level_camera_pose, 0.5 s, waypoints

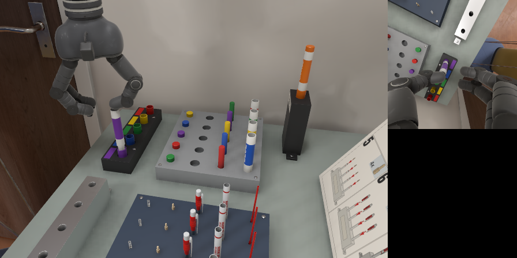R -180 306 540, 0 100 0, -99 0 -17, 27, tips 0 -26 159, 15 24 160, -15 23 160. Camera 418, 0 55 84, 100 1 0
R455576385500600500401500483027t500500500i500500500m500500500

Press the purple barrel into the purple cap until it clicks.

R456581385501600499401501483027t500500501
